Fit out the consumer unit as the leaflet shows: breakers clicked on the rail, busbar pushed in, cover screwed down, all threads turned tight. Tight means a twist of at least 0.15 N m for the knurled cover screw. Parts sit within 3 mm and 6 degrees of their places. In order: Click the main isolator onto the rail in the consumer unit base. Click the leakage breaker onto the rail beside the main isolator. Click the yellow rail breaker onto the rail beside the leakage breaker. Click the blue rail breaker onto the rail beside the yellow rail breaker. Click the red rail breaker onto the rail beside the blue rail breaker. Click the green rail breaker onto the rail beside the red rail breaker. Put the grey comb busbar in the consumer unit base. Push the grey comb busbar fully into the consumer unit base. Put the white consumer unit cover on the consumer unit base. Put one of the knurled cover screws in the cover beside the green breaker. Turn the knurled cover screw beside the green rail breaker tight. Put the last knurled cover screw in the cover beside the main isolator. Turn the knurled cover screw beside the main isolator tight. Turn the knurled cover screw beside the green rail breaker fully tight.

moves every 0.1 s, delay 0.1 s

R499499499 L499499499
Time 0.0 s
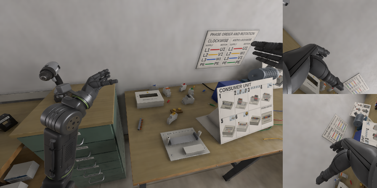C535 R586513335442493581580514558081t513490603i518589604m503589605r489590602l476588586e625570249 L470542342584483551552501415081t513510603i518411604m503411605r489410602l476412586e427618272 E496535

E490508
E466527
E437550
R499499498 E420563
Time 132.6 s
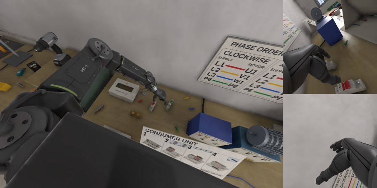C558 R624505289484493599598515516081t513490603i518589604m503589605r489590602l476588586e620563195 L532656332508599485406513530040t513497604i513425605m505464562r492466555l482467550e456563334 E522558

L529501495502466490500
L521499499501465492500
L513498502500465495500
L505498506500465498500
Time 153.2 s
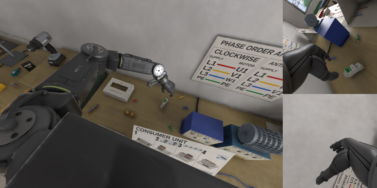C558 R624505289485493599598515516081t513490603i518589604m503589605r489590602l476588586e620562195 L541643340509599512419500559023t513486605i513436605m505463562r492466556l482467551e453567333 E522558

L501547498
L498532498
hold
hold
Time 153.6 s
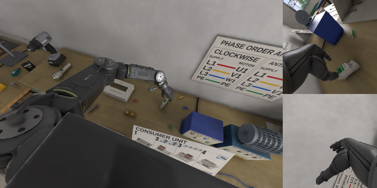C558 R624505289485493599598515516081t513490603i518589604m503589605r489590602l476588586e620562195 L542657340509599510421500562023t513486605i513436605m505463562r492466556l482467551e461578329 E522558

hold
hold
hold
L497507500
L497514500
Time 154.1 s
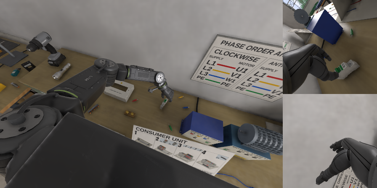C558 R624505289484493599598515516081t513490603i518589604m503589605r489590602l476588586e620562195 L542658340509599511421500562023t513486605i513436605m505463562r492466556l482467551e461580328 E522558

L497522499e509512493
L498524499t500496500i500502500
L498524499t500494500i500504500
L498522500i500504500
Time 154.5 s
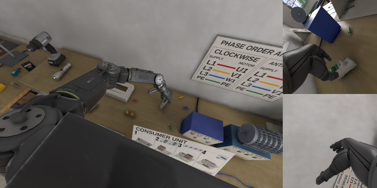C558 R624505289484493599598515516081t513490603i518589604m503589605r489590602l476588586e620562195 L542664340509599511421500562023t513485605i513436605m505463562r492466556l482467551e463583327 E522558

L498515499t500495500i500504500
Lt500495500i500504500
Lt500495500i500504500
Lt500495500i500504500
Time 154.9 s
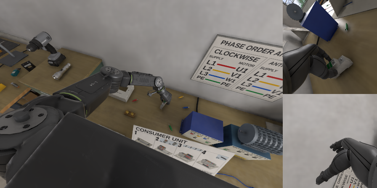C558 R624505289484493599598515516081t513490603i518589604m503589605r489590602l476588586e620562195 L542669340509599511421500562014t513478605i513441605m505463562r492466556l482467551e465587324 E522558

Lt500495500i500504500
Lt500495500i500504500
Lt500494500i500505500
Lt500496498i500504499r500500499l500500499
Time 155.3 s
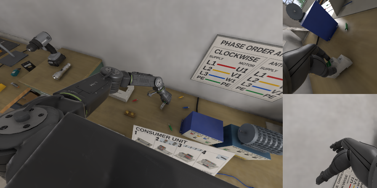C558 R624505289484493599598515516081t513490603i518589604m503589605r489590602l476588586e620562195 L542670340509599511421500562007t513473605i513445605m505463562r492466556l482467551e465587324 E522558

Lt501488495i502511496m500500499r500500498l500500498
Lt502481492i503518493m500500497r500500497
Lt502479491i503519492l501500498
Lt502480492m500500497r500500498l501499498
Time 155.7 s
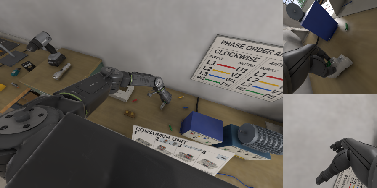C558 R624505289484493599598515516081t513490603i518589604m503589605r489590602l476588586e620562195 L542670340509599511421500562004t513471604i513447605m505463560r492466554l482467549e465587324 E522558

Lm500500497r500500498
Lr500500498l500500498
Lm500500497r500500498l500500498
hold
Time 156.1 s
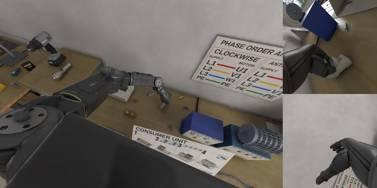C558 R624505289484493599598515516081t513490603i518589604m503589605r489590602l476588586e620562195 L542670340509599511421500562004t513471604i513447605m506463557r492466551l482467546e465587324 E522558

Lm500500498r500500498l500500498
Lm500500498r500500498
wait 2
L499485499m500499499r500499499l500499499
L498472500500498500500
L494459500500491500500
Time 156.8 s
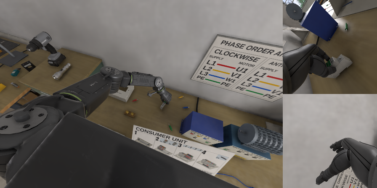C558 R624505289484493599598515516081t513490603i518589604m503589605r489590602l476588586e620562195 L542668340509599511421500561004t513471604i513447605m506462553r492466548l482466544e463585326 E522558

L488454499500482500500e469458522
L482462497499472500500r500499499l500499499e470449522
L478474495499465499500e482442520
L478487494498466499500e494445514
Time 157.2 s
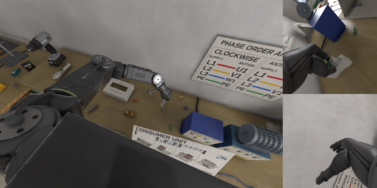C558 R624505289484493599598515517081t513490603i518589604m503589605r489590602l476588586e620562195 L539656340506599513413499548004t513471604i513447605m506462553r492465548l482466543e456574331 E522558

L481493493497471498500
L484496492496477498500
L486498493497479499500
L484499495498475499500
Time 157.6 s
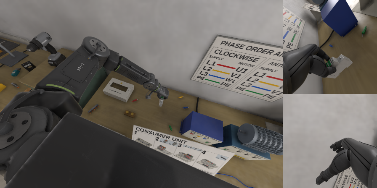C558 R624506289484493599598515516081t513490603i518589604m503589605r489590602l476588586e620563195 L533654339502599513401500514004t513471604i513447605m506462553r492465547l482465543e449565334 E522558

L480499498500467499500
L476498499501460499500e457546478
L473498500502456499500e464542477
L473498500503455498500e473537477
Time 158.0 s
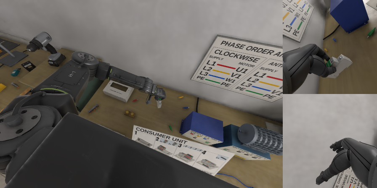C558 R624505289484493599598515517081t513490603i518589604m503589605r489590602l476588586e620563195 L527654337498599511402500480004t513471604i513447605m506462553r492465547l482465543e437578328 E522558

L473498499504454498500e481532479
L473501498504455499500
L473505497504455499500
L476515497503461500500
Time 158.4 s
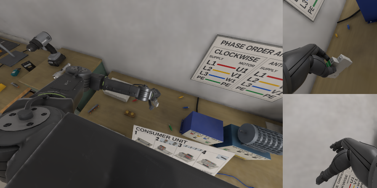C558 R624505289484493599598515517081t513490603i518589604m503589605r489590602l476588586e620562195 L520653337494599512419502441004t513471604i513447605m506462553r492465547l482465543e432586323 E522558

L482526497502469500500
L488533497502480500500
L493536497e511518489
L496530498
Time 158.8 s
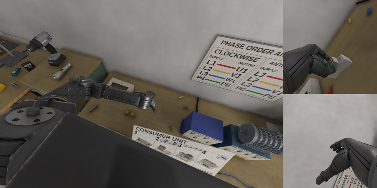C558 R624505289484493599598515516081t513490603i518589604m503589605r489590602l476588586e620562195 L513660337490599512446505416004t513471604i513447605m506462553r492465547l482465543e432594318 E522558

hold
Lt501481493i504519493r499499500
hold
hold
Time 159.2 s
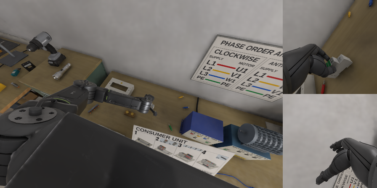C558 R624505289484493599598515516081t513490603i518589604m503589605r489590602l476588586e620562195 L513667336489599512449505414004t513471604i513447605m506462553r492464547l482465543e434597316 E522558

hold
Lt505481492
hold
L499500500t508481493i498518492
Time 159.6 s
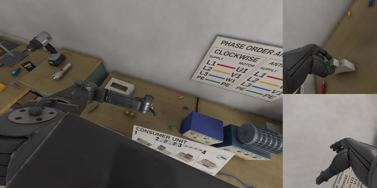C558 R624505289484493599598515516081t513490603i518589604m503589605r489590602l476588586e620562195 L513667336489599512449505414003t509471604i518448605m506462553r491464547l482465542e434597316 E522558

L500500500500499500500
hold
Lt507480492
hold
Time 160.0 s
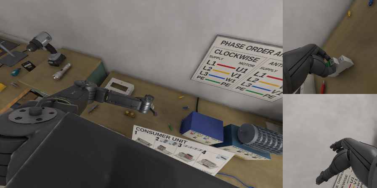C558 R624505289484493599598515516081t513490603i518589604m503589605r489590602l476588586e620562195 L513668337489599512450505414004t513472604i514447605m506462553r491464547l482465542e435597316 E522558

hold
L498504499501499502500
L498508499501497503500t500480492i503517493
hold
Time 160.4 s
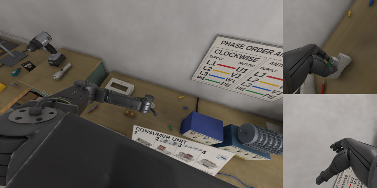C558 R624505289484493599598515516081t513490603i518589604m503589605r489590602l476588586e620562195 L513668337489599512450505414004t517472604i513448605m506462553r491464547l482465542e435598316 E522558

L499504500501498502500
hold
hold
hold
